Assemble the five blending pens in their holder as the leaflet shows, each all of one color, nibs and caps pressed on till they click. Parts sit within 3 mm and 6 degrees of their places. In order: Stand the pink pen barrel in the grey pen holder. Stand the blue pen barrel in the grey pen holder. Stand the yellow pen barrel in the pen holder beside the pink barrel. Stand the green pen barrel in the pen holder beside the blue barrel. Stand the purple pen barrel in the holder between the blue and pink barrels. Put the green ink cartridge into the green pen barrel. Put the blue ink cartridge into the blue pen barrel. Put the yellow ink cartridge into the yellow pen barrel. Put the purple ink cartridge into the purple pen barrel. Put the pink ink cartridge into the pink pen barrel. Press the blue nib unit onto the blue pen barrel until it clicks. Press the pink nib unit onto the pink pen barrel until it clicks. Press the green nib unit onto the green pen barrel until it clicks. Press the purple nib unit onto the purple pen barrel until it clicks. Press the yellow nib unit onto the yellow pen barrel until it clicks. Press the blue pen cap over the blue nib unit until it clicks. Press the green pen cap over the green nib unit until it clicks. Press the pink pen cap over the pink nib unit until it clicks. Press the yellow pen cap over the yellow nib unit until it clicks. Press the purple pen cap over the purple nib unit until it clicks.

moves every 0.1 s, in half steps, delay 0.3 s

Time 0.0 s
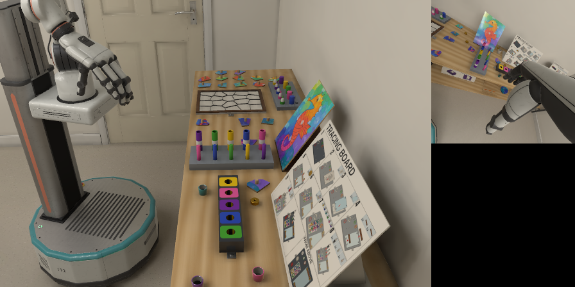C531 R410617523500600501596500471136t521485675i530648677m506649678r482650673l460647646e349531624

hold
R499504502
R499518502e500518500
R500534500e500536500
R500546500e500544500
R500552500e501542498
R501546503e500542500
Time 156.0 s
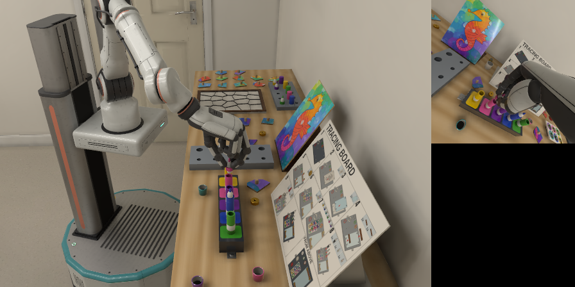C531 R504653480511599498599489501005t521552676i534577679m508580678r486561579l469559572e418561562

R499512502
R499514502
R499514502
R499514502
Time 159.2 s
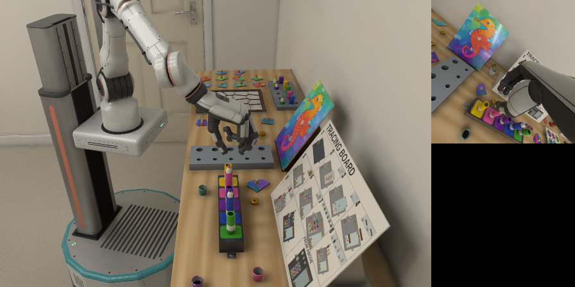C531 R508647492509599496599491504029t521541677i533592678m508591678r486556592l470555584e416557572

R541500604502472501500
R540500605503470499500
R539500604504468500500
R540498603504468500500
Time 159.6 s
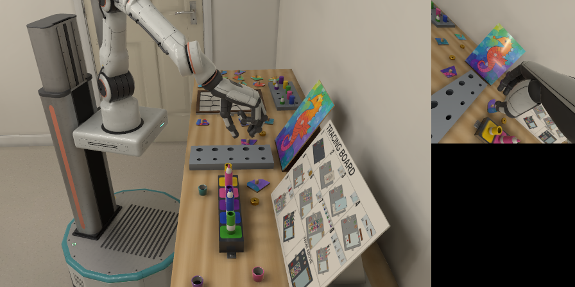C531 R517646515509600497598492520029t521541677i533592678m508591678r486557594l470556584e415555579

R540498603502466501500
R540500603502464501500
R540500603503464502500
R540500603503464502500
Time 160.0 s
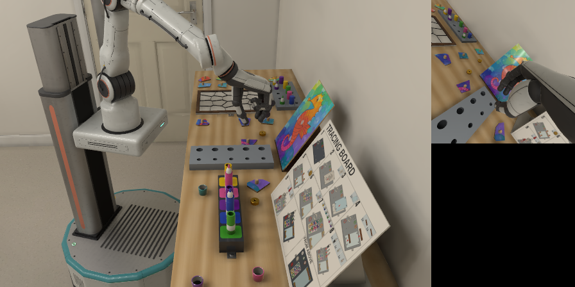C531 R526646537508600500591493542029t521541677i533592678m508591678r486557594l470556584e418555582

R540498603503464499500
R541498601503466499500
R541498601502466501500
R540500603502466501500
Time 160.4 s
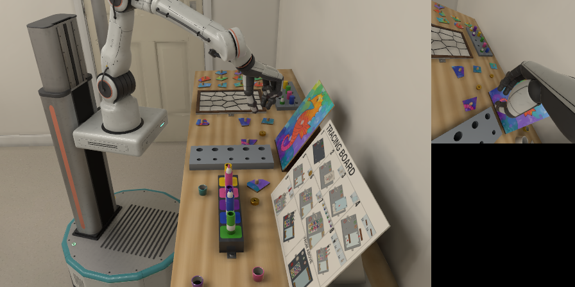C531 R535647560506600502576495565029t521541677i533592678m508591678r486557594l470556584e424556584

R540500603503466502500
R538498602503466499500
R540500603503468499500
R539502604502470501500
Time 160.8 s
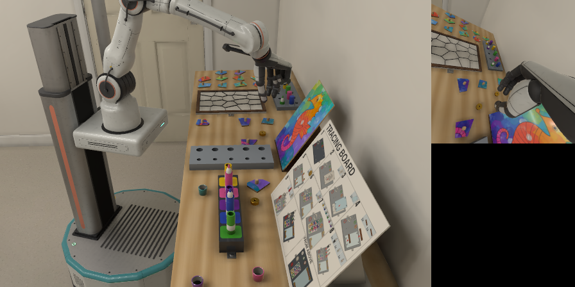C531 R544647582504600503557496582029t521541677i533592678m508591678r486557594l470556584e433559585

R540506603502472501500
R538510602501474498500
R538516602501476498500
R537524599503478499500
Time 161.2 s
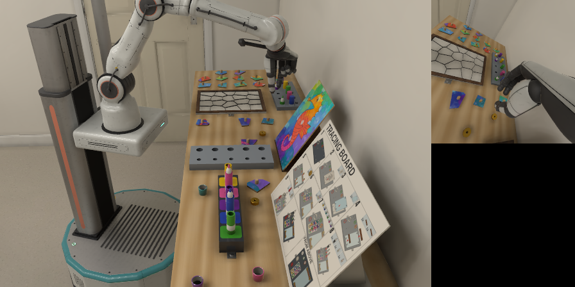C531 R553647605501600504535496594029t521541677i533592678m508591678r486557594l470556584e446565589

R536538593503482499500
R533552587501486498500
R525562565501492498500
R516568543
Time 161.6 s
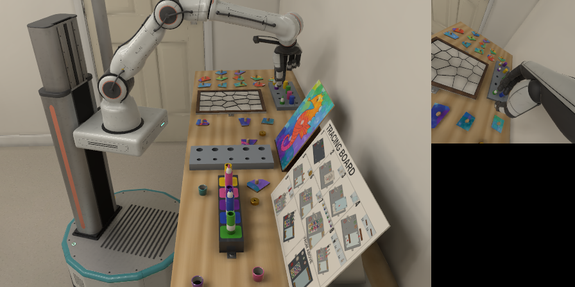C531 R561651627500600504517496598029t521541677i533592678m508591678r486557594l470556584e459574596

R507554519
R502534504
R499514497
R498508496
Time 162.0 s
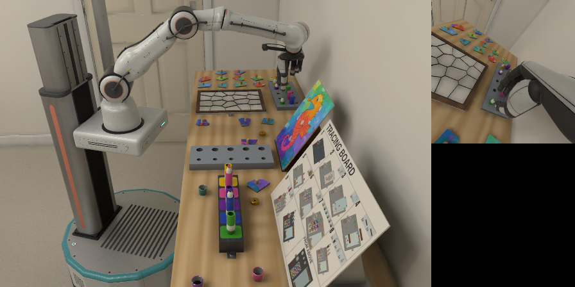C531 R567662641499600503509497600029t521541677i533592678m508591678r486557594l470556584e468584602

hold
hold
R499498497
hold
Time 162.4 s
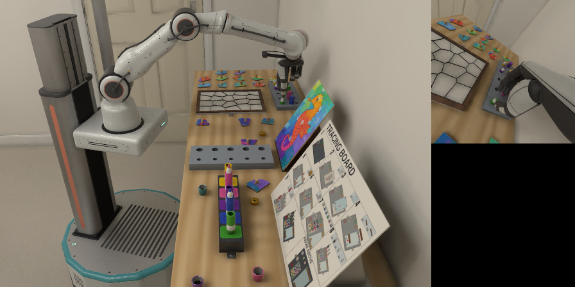C531 R568669643499600504510496599029t521541677i533592678m508591678r486557594l470556584e469585602

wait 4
R495498497
hold
R498496496
hold
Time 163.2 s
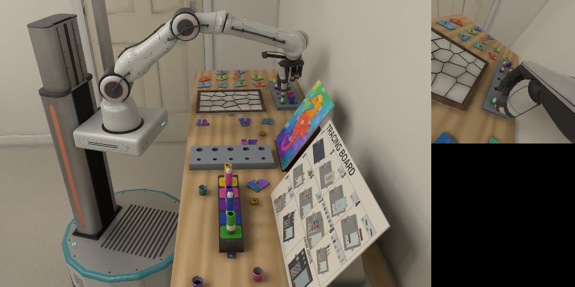C531 R568669643500600504510496599029t521541677i533592678m508591678r486557594l470556584e469585602

hold
R498510499
R501520498
R501530498
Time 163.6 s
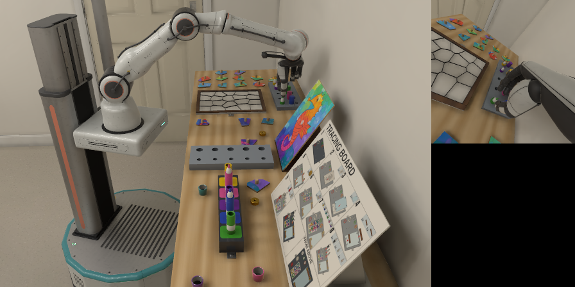C531 R568669642500600504510496599029t521541677i533592678m508591678r486557594l470556584e469585601

R499534497
R497530498
R497520498
R497510501
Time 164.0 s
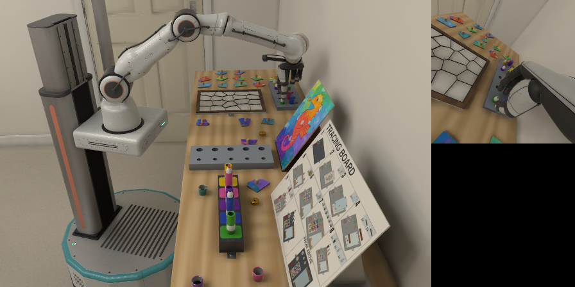C531 R568673642500600504510496599029t521541677i533592678m508591678r486557594l470556584e470587602

R498508499
hold
hold
R498498499
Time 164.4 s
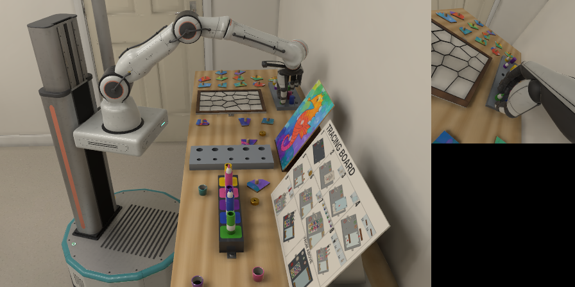C531 R568679642500600504510496599029t521541677i533592678m508591678r486557594l470556584e471588602

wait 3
Rt500503500i500497500m501497500
R496498500t500506500i500495500m501495500
Ri500495500m500495500
Rt500505500i500495500m500495500
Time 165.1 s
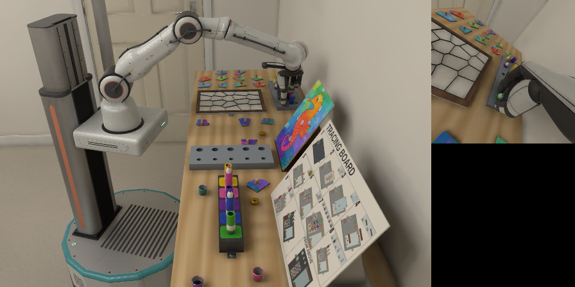C531 R568680642500600504510496599029t521541677i533592678m508591678r486557594l470556584e471588602

Rt500505500i500495500m500495500
Rt500505500i500495500m500495500
Rt500505500i500494500m500494500
Rt500502500i500494500m500498500
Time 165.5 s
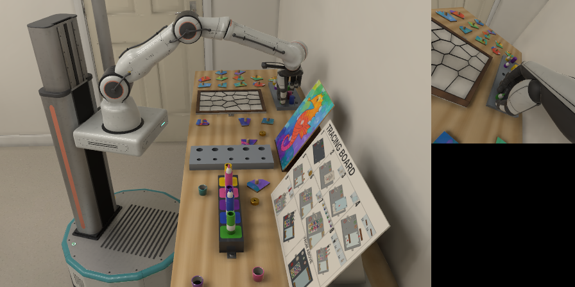C531 R568680642500600504510496599017t521547677i533586678m509586678r486557594l470556584e471588602

Rt500500499i500494499m500500499
Rt500500499i500493499
Rt500506499i499498499m500496499r500500499
Rt501511498i499497499m500494499r500500496l500501497
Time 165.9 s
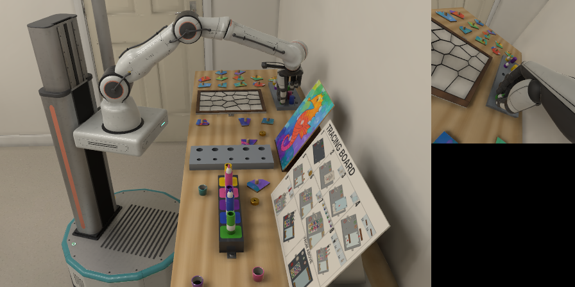C531 R568679642500600504510496599009t521551677i534580679m509581679r486557594l470556584e471588602

R497496498t501511497i499497498l501500496
R497484498t501511497i499495498m499493497r500500496l501501496
R497468498m499492496r500500496l501501496
R496438495r500500496
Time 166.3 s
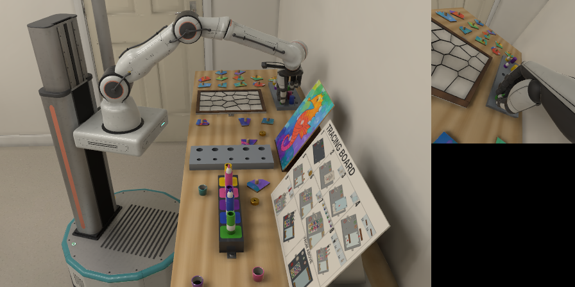C531 R568679642500600504510496599007t521552677i534578679m509581679r486557592l470556584e471588602

R495414490r500501496l500501497
R491396473500504500500r499501496l500501497
R484398454502508501500r499501496l500501497
R478404434502512501500m500492496r499501496l500501497
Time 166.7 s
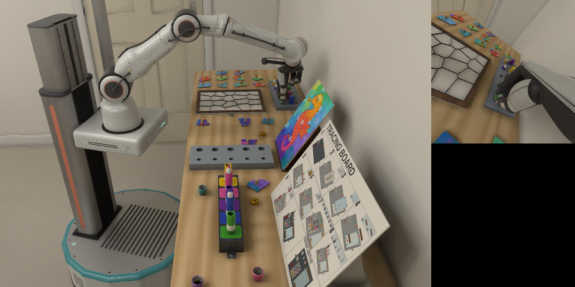C531 R568673642500600504510496599005t521553677i534578678m509581679r486557587l470557578e469586601

R471420418500516500500
R468438404500520500500r500502498l500501498
R464452395502522501500
R464466388501524503500
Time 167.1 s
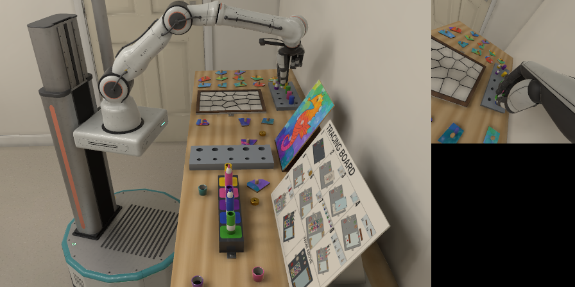C531 R565652633501600505516495599005t521553677i534578678m509581679r486558582l469559575e462578597

R462478387499524502500r499502499
R462490384500526500500
R462494384500528500500
R462498384499530502500
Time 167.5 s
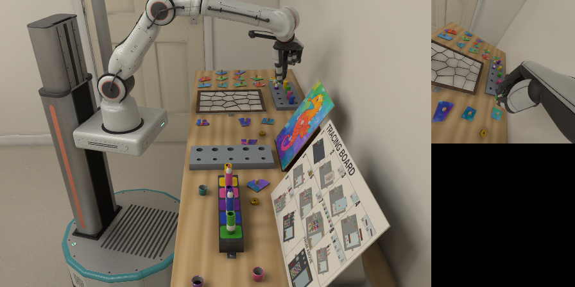C531 R558641611502600506531494595005t521553677i534578678m509581679r486559580l469560573e450568590

R462500384499530502500
R461500386500530500500
R462498387498530499500t502509497m499491495
R461498386498532499500
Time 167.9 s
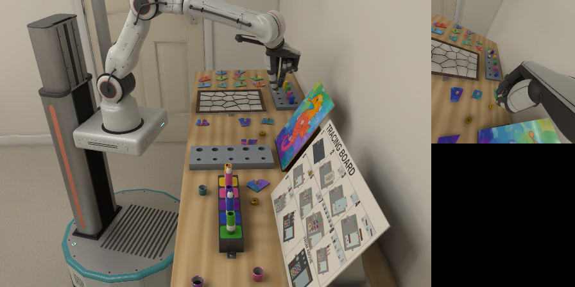C531 R550640586503600506551493586005t521553677i534578678m509581679r485561580l469560573e439562585

R462498387498532499500
R462500387498532499500
R462500387498532499500
R461500389498532499500
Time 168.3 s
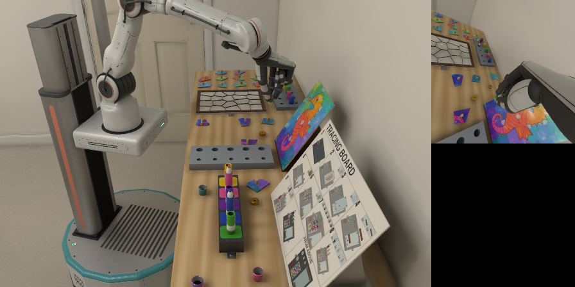C531 R542639562506600506569492572005t522553677i534578678m509581678r485561580l469560573e431559580

R462498387497532501500
R462498387498532499500
R462500387498532499500
R462500387498532499500
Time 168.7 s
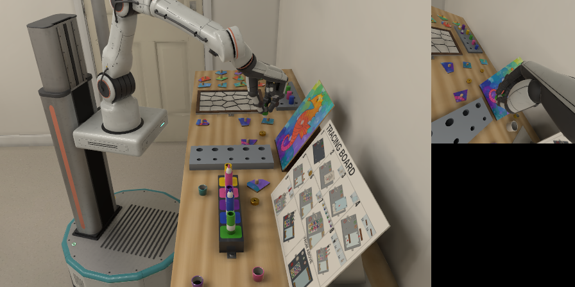C531 R534640537508600505584491553005t522553676i534578678m509580678r485561580l469560573e426558576

R462498387497530501500
R463498390497528501500
R464498388497528498500
R464498388497526498500
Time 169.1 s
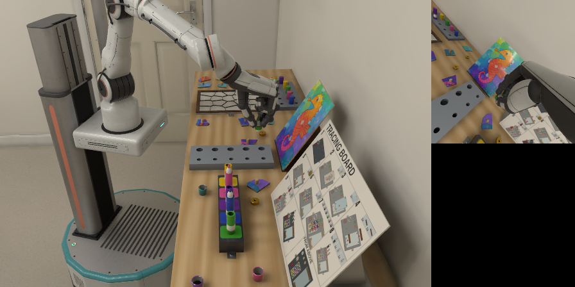C531 R526640512510599503595490531005t522553676i534578678m509580678r485561580l469560573e423559571

R464500388496526500500
R464500388496524500500
R464498388497522498500t500509498
R463498390498520499500
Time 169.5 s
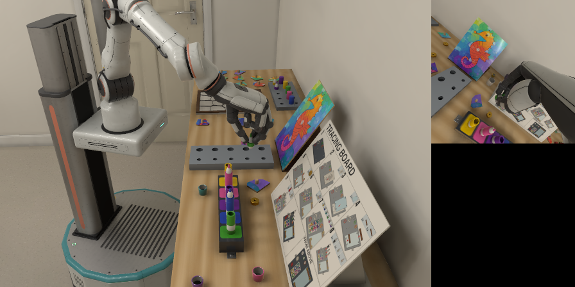C531 R519640488511599501599489511005t522553676i534578678m509580678r485561580l469560573e423562563

R463502390497518501500
R466512389496512500500
R469524398497508498500
R474542420
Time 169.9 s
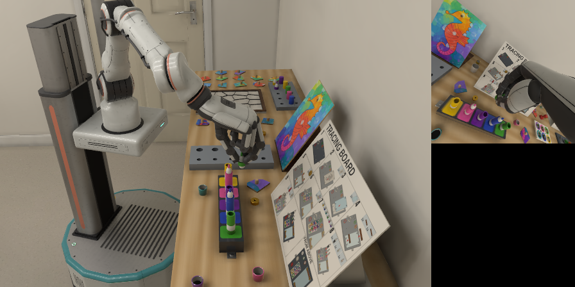C531 R511640463511599499599489494005t522553677i534578678m509580678r485561580l469560573e423568552

R483552447
R493544474497500501500
R497528493
R501514503
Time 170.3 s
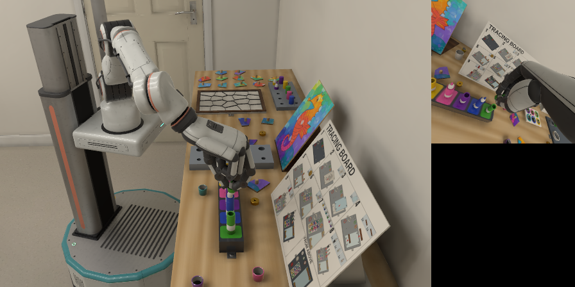C531 R504645441511599498599489487005t522553677i534578678m509580678r485561580l469560573e424580537

R501506503
hold
hold
hold
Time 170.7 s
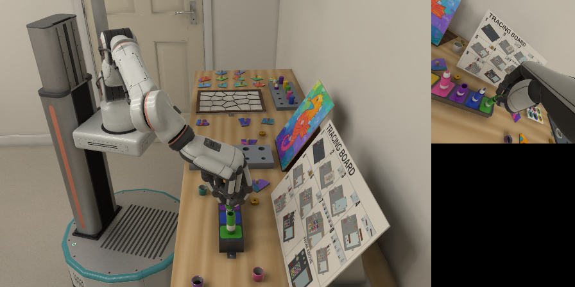C531 R502653438511599497599489487005t522553677i534578678m509580678r485561580l469560573e424584534

hold
hold
R500498504
R501498506
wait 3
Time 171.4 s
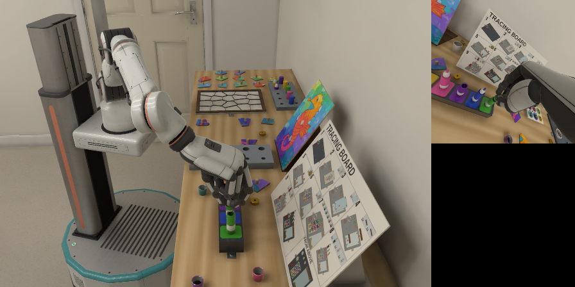C531 R503653438511599497599489487005t522553677i534578678m509580678r485561580l469560573e424584534

R501502506493500503500
R505508508487500506500
R506510509
R502510504494500501500
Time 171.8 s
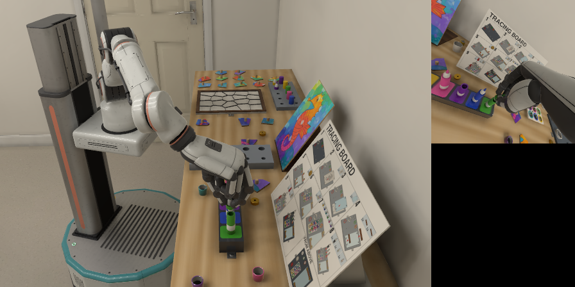C531 R503653438511599496599489487005t522553677i534578678m509580678r485561580l469560573e424584535

R499514502
R498514503
R498514503
R496516502
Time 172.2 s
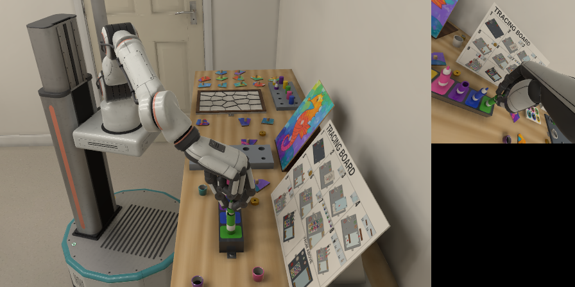C531 R504656438508599490599491488005t522553677i534578678m509580678r485561580l469560573e425581537

R496520502
R498526503
R498532503
R498538503t501511496m500494498
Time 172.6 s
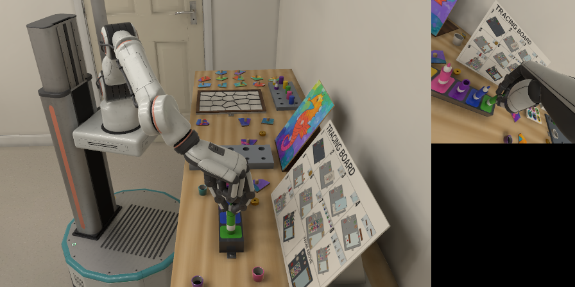C531 R503658438509599490599490488005t521553677i534577678m509580678r485561580l469560573e425581537

R498538503
R498536503t501509498m500494498
Rt501505499i499497499m500495498r500500501l501499501
Rr500499503l501499502
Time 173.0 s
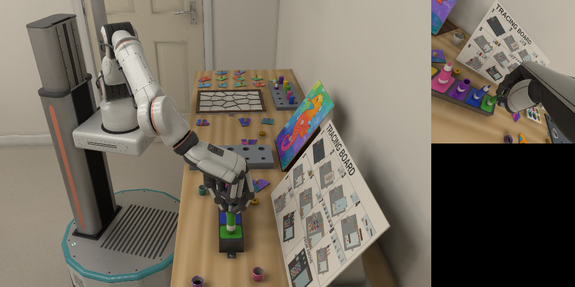C531 R503659438509599489599489488004t520554676i534578678m509581678r485561580l469560573e425581537

R499532502t501504499i499498500m500496499r500499502
R501518503t500501500i500499500m500499500r500500499l500501500
R501502503t500499500i500501500m500501500l500501498
R502500501t500499500r500501498
Rt500498500i500502500m500502500l500500499
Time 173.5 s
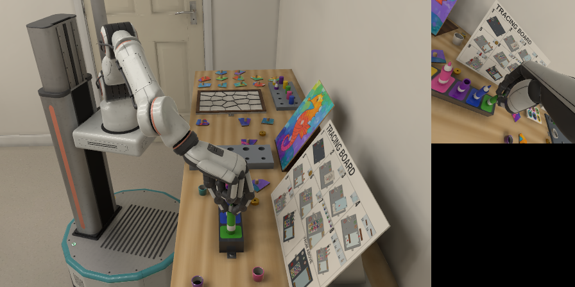C531 R503659438509599489599489488004t520554676i534578678m509581679r486560582l469559575e425581537

Rt500497500i500503500m500503500
Rt501493500i500508500m500506500r500499502l500499502
Rt501487500i500514500m500509499r500500505l500500504
R500496504t502487500i500511500r500498505l501498505
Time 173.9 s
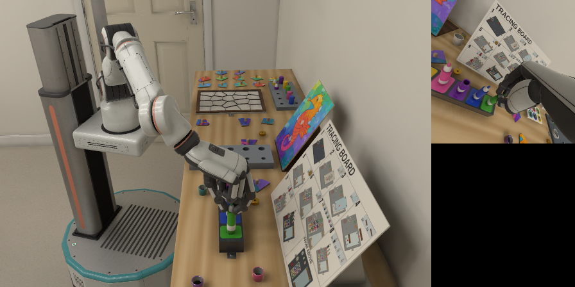C531 R504658438508599490599491488008t520552676i534579678m509583679r486561580l468560573e425581537

R500482504t501495500i500505500r500496506l502497508
R500466504m500501500r500497506l502497505
R502448515t500503500r500498505l501498504
R508436536l500500503
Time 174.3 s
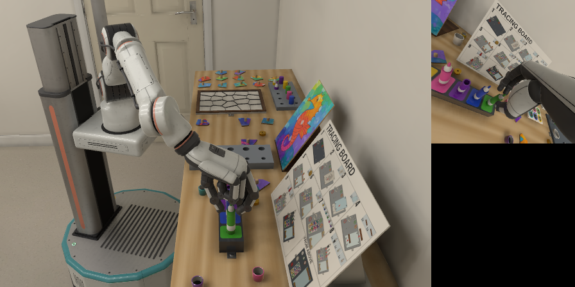C531 R504658438508599490599491488032t521539676i534592678m509592678r486559585l468558577e425581537

R517442567500498500500r500500503
R524462590500496500500l501500502
R528478602502490501500r500501502
R528486602502486501500
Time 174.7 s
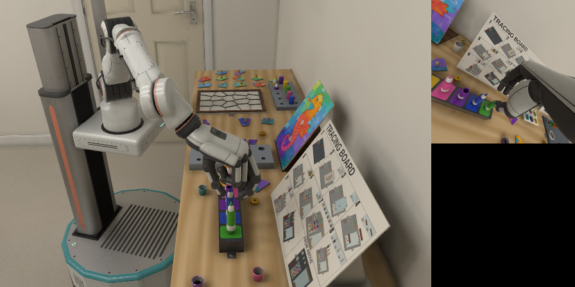C531 R505648443509599490599490488029t522541676i534592678m509592678r486556591l469556583e424577541

R530494603502484501500r500501501
R529496605502482501500
R529498605504480500500
R529498605504480500500
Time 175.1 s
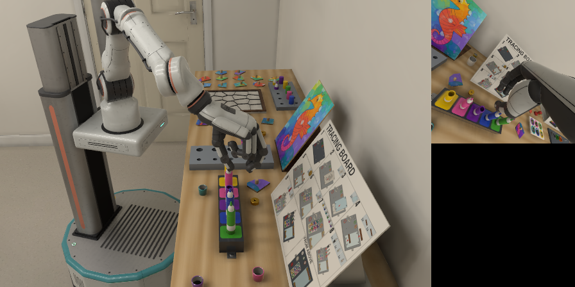C531 R512644465509599491599491496029t522542676i534592678m509592678r486557593l470555585e423567554

R530498606503478502500
R530498606503476502500
R530498603504474500500
R530500603504474500500
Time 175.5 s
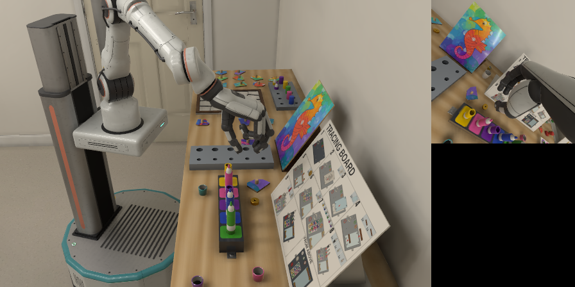C531 R518643487510599493599491510029t522542676i534592678m509592678r486557594l470555585e422561565

R529498605503474502500
R528498602503474502500
R530498603504472500500
R529498601503472499500
